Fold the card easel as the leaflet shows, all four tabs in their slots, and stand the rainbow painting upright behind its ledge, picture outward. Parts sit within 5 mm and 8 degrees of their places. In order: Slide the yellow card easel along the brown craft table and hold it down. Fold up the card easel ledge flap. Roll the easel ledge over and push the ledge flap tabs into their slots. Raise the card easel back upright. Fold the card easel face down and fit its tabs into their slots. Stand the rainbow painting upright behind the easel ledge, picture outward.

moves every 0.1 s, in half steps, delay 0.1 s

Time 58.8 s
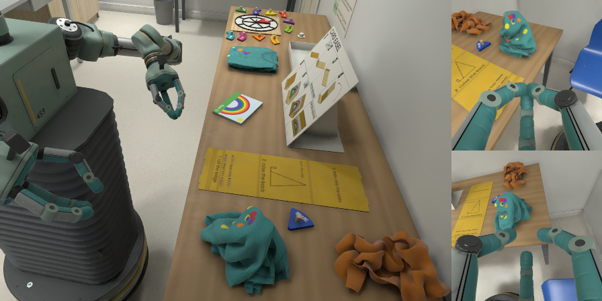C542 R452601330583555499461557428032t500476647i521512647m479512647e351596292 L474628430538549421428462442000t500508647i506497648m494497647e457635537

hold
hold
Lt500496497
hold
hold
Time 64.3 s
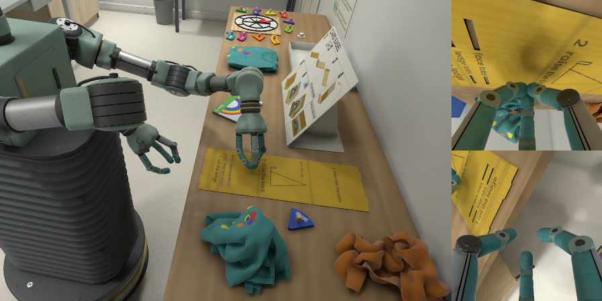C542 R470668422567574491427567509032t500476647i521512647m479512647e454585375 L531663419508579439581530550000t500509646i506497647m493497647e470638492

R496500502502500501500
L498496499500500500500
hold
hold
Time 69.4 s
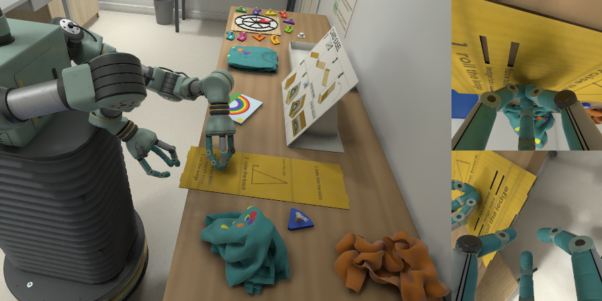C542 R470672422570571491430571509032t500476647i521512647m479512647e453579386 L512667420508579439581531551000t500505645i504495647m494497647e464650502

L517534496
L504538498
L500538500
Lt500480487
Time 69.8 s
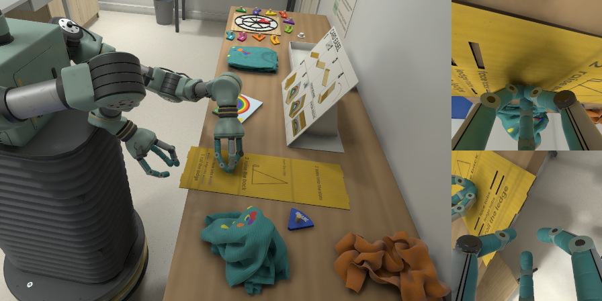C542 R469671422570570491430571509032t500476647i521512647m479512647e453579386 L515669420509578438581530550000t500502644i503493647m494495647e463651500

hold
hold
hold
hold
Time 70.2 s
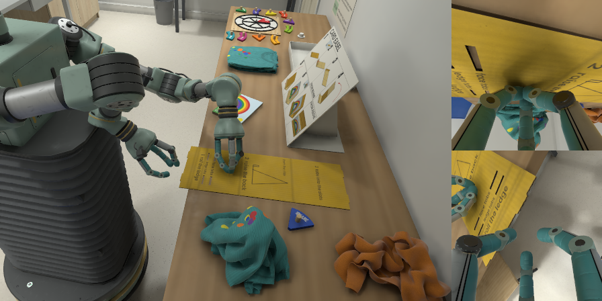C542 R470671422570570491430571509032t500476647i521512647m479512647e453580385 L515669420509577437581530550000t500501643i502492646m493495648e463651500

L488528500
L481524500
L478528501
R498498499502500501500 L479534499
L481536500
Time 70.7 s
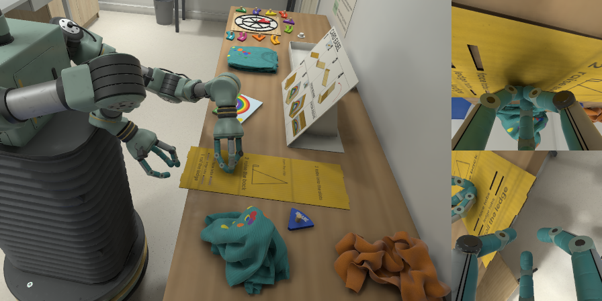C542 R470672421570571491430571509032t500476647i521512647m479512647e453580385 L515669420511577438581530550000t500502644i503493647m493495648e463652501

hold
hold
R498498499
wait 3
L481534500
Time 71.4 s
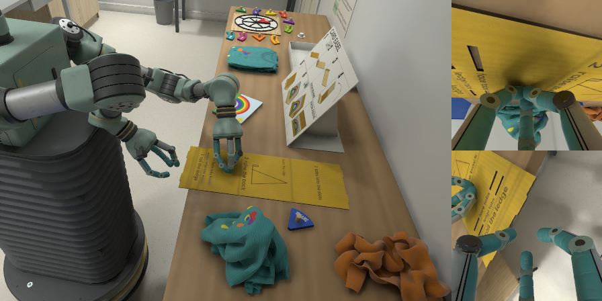C542 R470671422570571491430570509032t500476647i521512647m479512647e453579385 L515669420511577437581529550000t500502644i503493647m493495648e462652501

L476530501
L473528502
L474524500
L479516499
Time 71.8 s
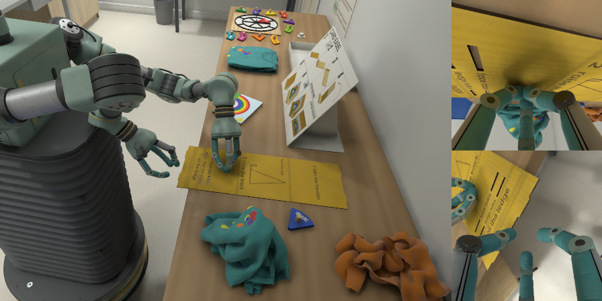C542 R470671422570571491430570509032t500476647i521512647m479512647e453579385 L513669420511577438581529551000t500502644i503493647m493495648e462653502

R500498500498500499500 L487506499
L500494496
L515486495
R498496499 L520496494
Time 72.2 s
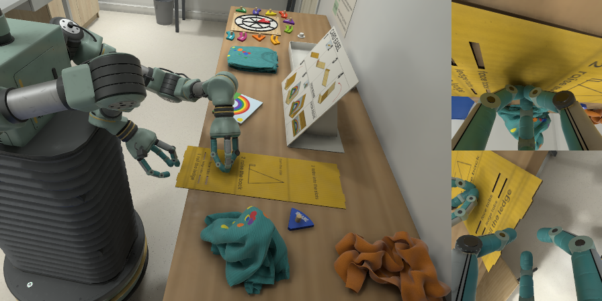C542 R470672422570571491430571509032t500476647i521512647m479512647e453579385 L512668420509578439581531551000t500503645i503493647m493496648e462652502

L518512495
L508530495t500479485
L501536498i471521473
L500538500t500481486
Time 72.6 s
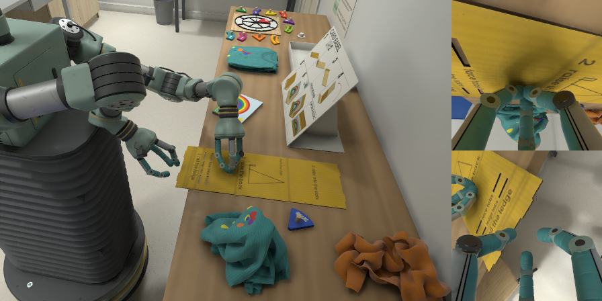C542 R470671422570571491430571509032t500476647i521512647m479512647e453579386 L515669419509578438581530550000t500502644i503493647m493496648e464650500

hold
hold
Lt500482488
hold
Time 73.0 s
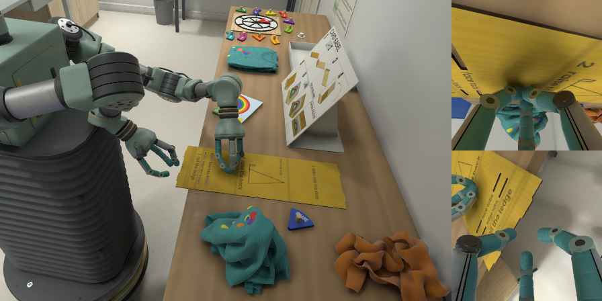C542 R470671422570571491430571509032t500476647i521512647m479512647e453579385 L516669420509577437581531550000t500500643i502491646m493495648e463651500

hold
R518502495e499498490
R536506492e501502479
R554506489e501504468
R559506490t500503500i497498500m503499500e503506462
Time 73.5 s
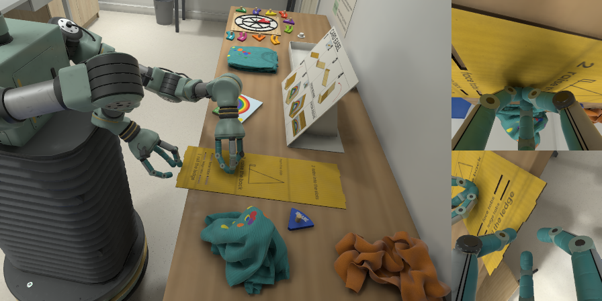C542 R473672421570571491430571509032t500476647i521512647m479512647e453579384 L516669420509577437581531550000t500500643i502491646m493495648e463651500

R550502491501498503500t500505498i493496497m507496497e501506461
R536502495501498506500t500503500i497498500m504498500e501504465
R523500498502500508500t500503499i496497498m505498498e500502469
R513500499503500511500t500510496i488493494m512493494e498500473
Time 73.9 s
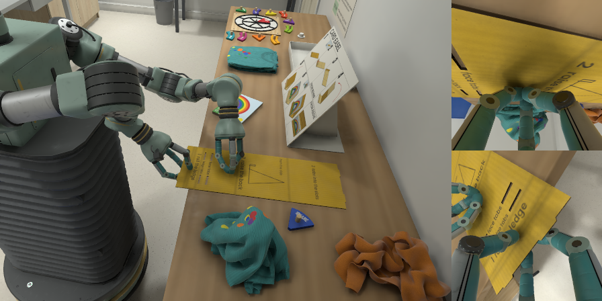C542 R481673420569572491429570509022t500480646i517510646m484509646e453580379 L516669420509577437581531550000t500500643i502491646m493495648e463651500

R508498498503500518500t500513495i483490491m516491491
R507498497503500525500t500506497i492494496m507495496
R507498497504500535500t500501500i502500502m497500502
R507498497506500544500
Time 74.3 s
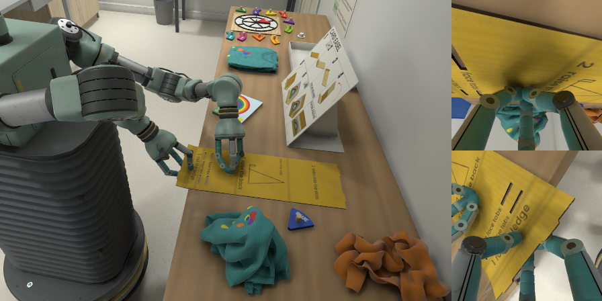C542 R482672420562578492422562510007t500484644i507506642m493506642e453580374 L516669420510577437581530550000t500500643i502491646m493495648e463651500

R507496497507500549500
R507498497509500550500
R507498497509500550500
R507500497509500550500t500502500i499496499m500497499
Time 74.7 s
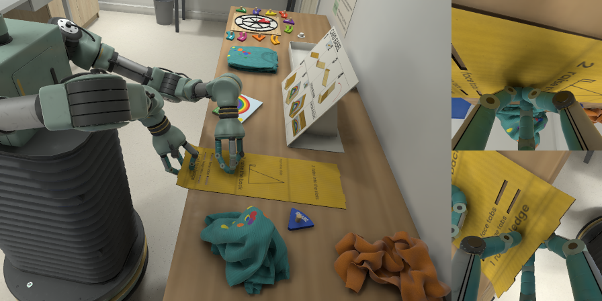C542 R482671420540591495409541511013t500484644i510510645m490508644e451579366 L516669420510577437581530550000t500500643i502491646m493495648e463651500

R507500497507500552500t500503500i498495498m502496498
R507502497507500552500t500504500i497494498m503495498
R507502497506500554500t500504499i496494497m504495497
R507502497506500554500
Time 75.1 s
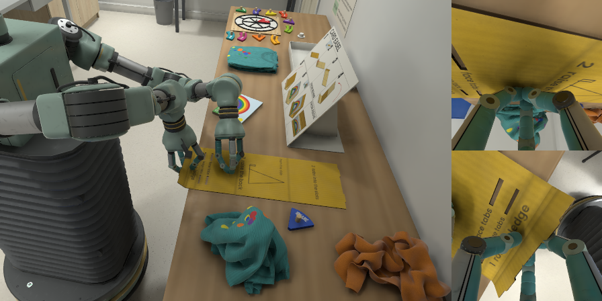C542 R483669420515599498402515512011t500485644i509509644m491509644e451581362 L516669420510577437581530550000t500500643i502491646m493495648e463651500

R507504497506500554500t500503500i498495498m503495498
R507504497507500552500
R507504497509500550500
R504504498508500548500
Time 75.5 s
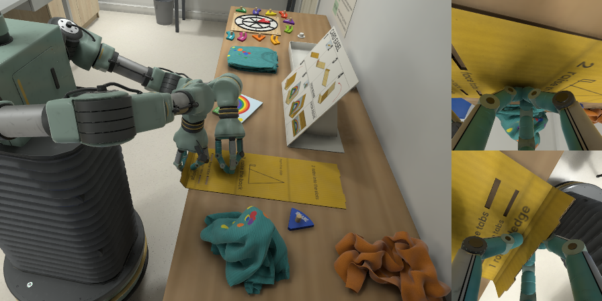C542 R484668420488599501402488513010t500486643i509509644m491509644e453586364 L516669420509577437581531550000t500500643i502491646m493495648e463651500

R504504498506498539500t500500501i500496499m501496498
R501502498504498528500t500497502i501497500m500497499
R498502499501498513500t500496503i502497501m498498500
R496504500499500497500t500495503i503498501m498499501
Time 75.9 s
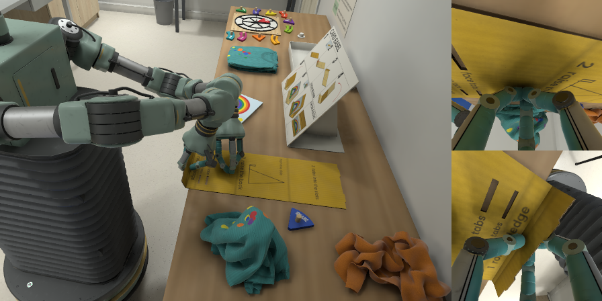C542 R484668420468595504406468512010t500488643i510510645m490509644e455591370 L516669420509577437581531550000t500500643i502491646m493495648e463651500

R491504499496500481500t500495503i503498501m497499501
R488504500494500468500t500495503i503498501
R488504500494500461500t500495503e485460467
R488504500494500456500t500495503i502498500m498499500
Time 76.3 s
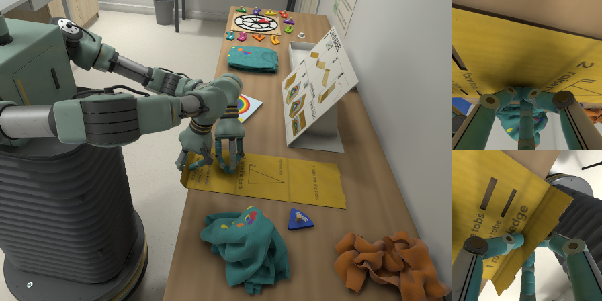C542 R483668420480598502403480512014t500487643i512510646m488509646e454589367 L516669420509577437581531550000t500500643i502491646m493495648e463651500

R488504500494500456500
R488504500494500456500
R488504500494500456500i502498500m499499500
R488504500494500454500
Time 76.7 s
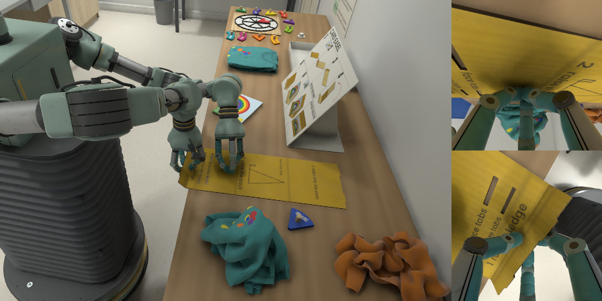C542 R482669420505600499401505512016t500485645i513510646m486509646e452581363 L516669420509577437581531550000t500500643i502491646m493495648e463651500

R488504500494500454500m499499500
R488504500494500454500
R490502501494500456500
R490502501494500456500i501500500m499500500
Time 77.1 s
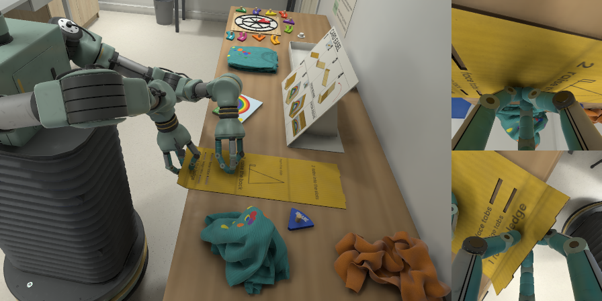C542 R481669420531595495406532512018t500482646i515509646m486509646e450576364 L516669420509577437581531550000t500500643i502491646m493495648e463651500

R491502504495500459500i502501501m498501501
R492502502496500462500
R494502501498500470500t500499500
R496502500499500478500
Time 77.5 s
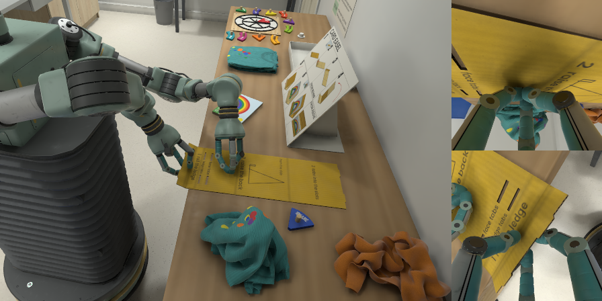C542 R480670420554584493417554511021t500482646i516509647m484509647e451574372 L516669420509577437581531550000t500500643i502491646m493495648e463651500

hold
R498500499499500494500
hold
hold
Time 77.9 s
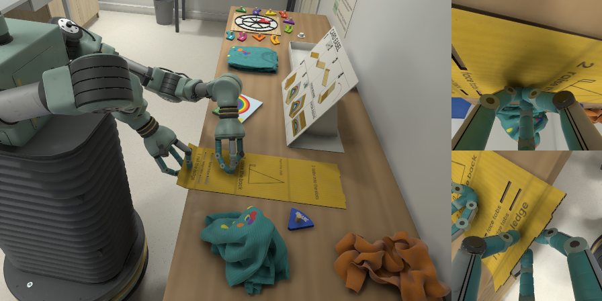C542 R480670420558581493420559511021t500481646i516509647m484509647e451574373 L516669420509577437581531550000t500500643i502491646m493495648e463651500

hold
Rt500503501i495497500m504498500
Rt500504501m505497500
Rt500505500i494497499
R501500498501500503500t500506499i494497499m505497499
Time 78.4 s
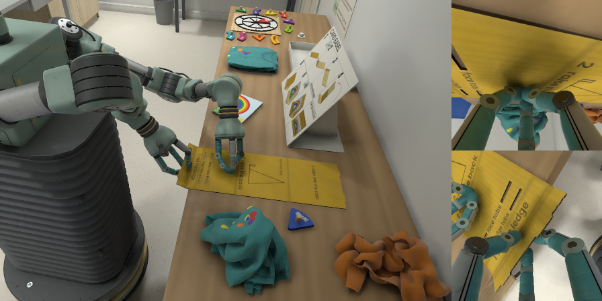C542 R480670420558581493420559510016t500484647i513508647m486508647e451574374 L516669420509577437581531550000t500500643i502491646m493495648e463651500

Rt500506500i495497500m505497500
R499498497t500501500i495497500
Rt500499499i495496499m505497499
Rt500499499i495496499m506496499
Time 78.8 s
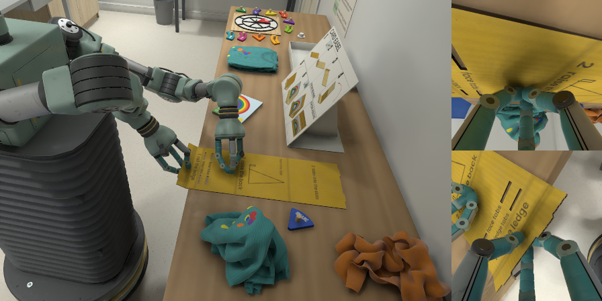C542 R480669420557581493419558510007t500487648i508506648m491506648e451574373 L516669420509577437581531550000t500500643i502491646m493495648e463651500

R500498500501500503500t500509497i492494495m508495495
Rm507495495
R501500498500500507500t500509497e498496496
R498502499501498513500
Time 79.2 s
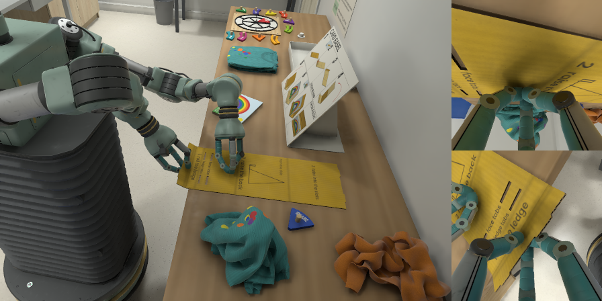C542 R480669420557582493419557511002t500488647i506504647m493504647e451574373 L516669420509577437581531550000t500500643i502491646m493495648e463651500

R499502497503500525500
R501504498504500535500i493495495
R501504498506500544500
R501508498508500548500
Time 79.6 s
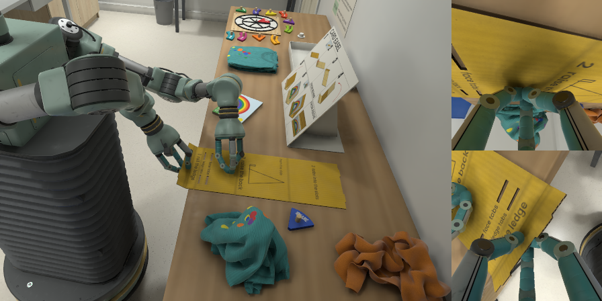C542 R480669420546589494412546511003t500487647i506505647m493505647e450574369 L516669420509577437581531550000t500500643i502491646m493495648e463651500

R501510498509500550500
R501512498509500550500
R501516498507500552500
R501520498507500552500
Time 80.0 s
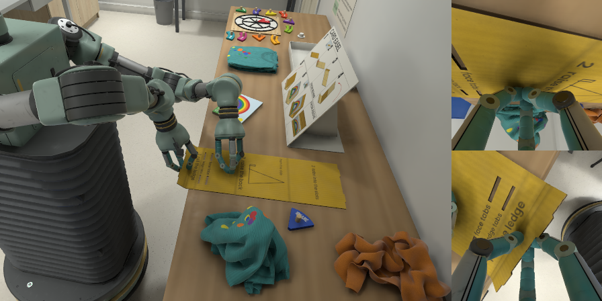C542 R480669420525597497404525512004t500487647i506505647m494506647e450575364 L516669420510577437581530550000t500500643i502491646m493495648e463651500

R501524498506500554500
R501528498506498554500
R499532497507498556500
R498534499507498556500
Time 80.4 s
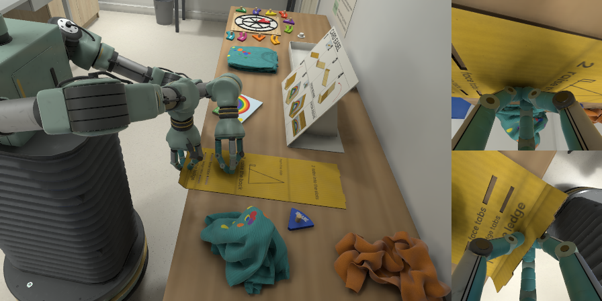C542 R482668420497600500401497513005t500488646i506507647m494507647e452582365 L516669420510577437581530550000t500500643i502491646m493495648e463651500

R496538500507500556500
R493542500507500556500
R488544500507498556500
R487548499507498556500
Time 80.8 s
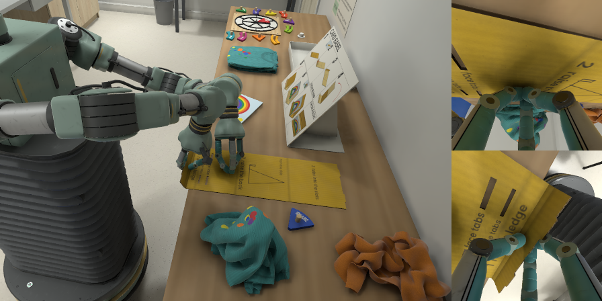C542 R483668420471596504405471513006t500490644i506510647m494510647e455589371 L516669420510577437581530550000t500500643i502491646m493495648e463651500

R486550500506498558500
R484550499507498556500
R483548501505498548500
R480544502505498536500
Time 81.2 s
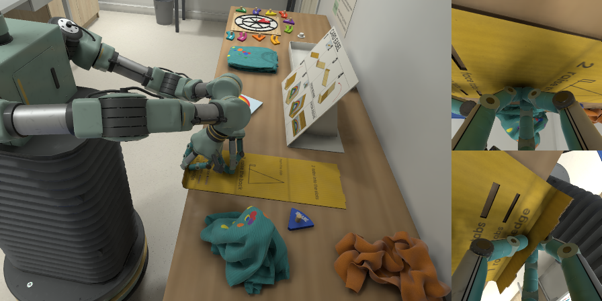C542 R484669420446584507417446511005t500496642i506512647m493512647e457601385 L516669420509577437581531550000t500500643i502491646m493495648e463651500

Ri493486494m507487494
R479534503t500500502i492485493m509486493
Rt500501502i491484493m510485493 Lt500484489
Rt500502501i490484492m511485492
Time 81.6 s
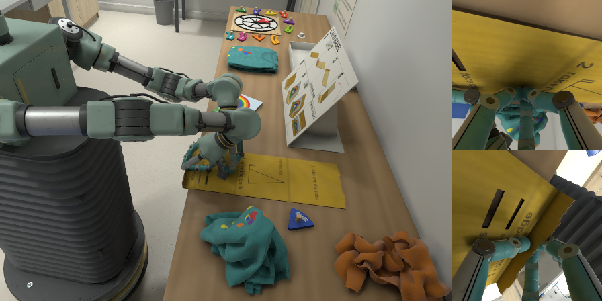C542 R484669420439579508422438510006t500496641i505513647m493513647e457606391 L516669420509577437581531550000t500500643i502491646m493495648e463651500

Rt500503501i489483491m512484491
Ri487483490m513483490
R477532502500498504500t500504500i487482490m514483490
R477528502498500499500t500505499i486482489m515482489e502506466 Le493512496
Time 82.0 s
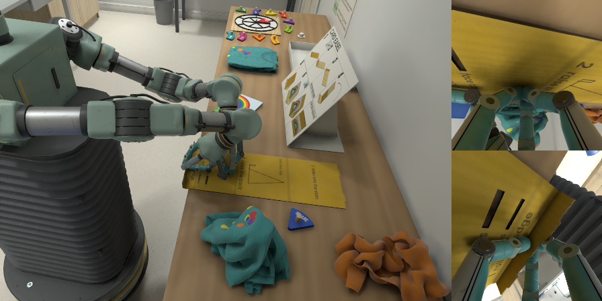C542 R484670420439579508422438510005t500496641i505513647m494513647e457606391 L516669420509577437581531550000t500500643i502491646m493495648e463651500

R478520501497498489500t500506499i485481488m516482488e502488437
R481510500496498476500i484481487m516482487
R483500501495498464500t500506499i485482489m515483489
R487492501494500456500t500502500i490487493m510488493
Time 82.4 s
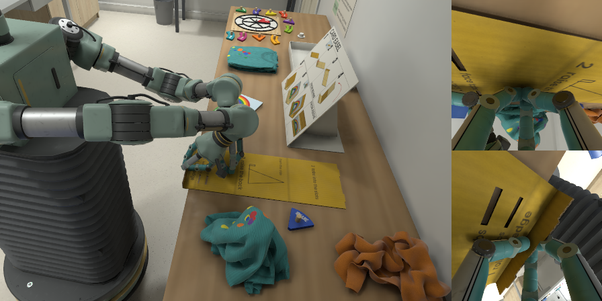C542 R484669420446584506416446510001t500495642i505509646m494509646e457600380 L516669420509577437581531550000t500500643i501491646m493495648e463651500

R493482500496500457500t500500502i494491496m506491496 L497532498
R503472499496500462500m506492496
R517464496497500475500t500502500
R529460495500502493500
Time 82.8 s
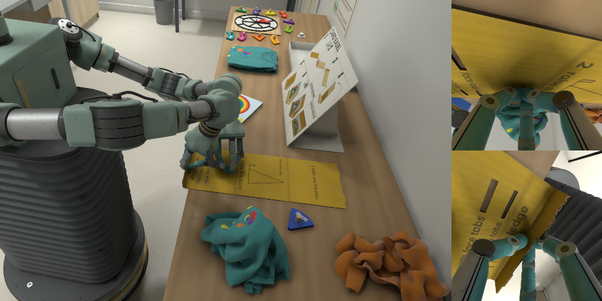C542 R484667420466594504407466511001t500492645i506507647m493507647e455593370 L516669420509577437581531550000t500500643i501491646m493495648e463651500

R540466492502502508500t500505498i492492495m507493495
R545474493502500515500t500506497i491492494m509492494
R539482494503500514500t500507497i490490493
R527488495t500508496i488489492m511490493
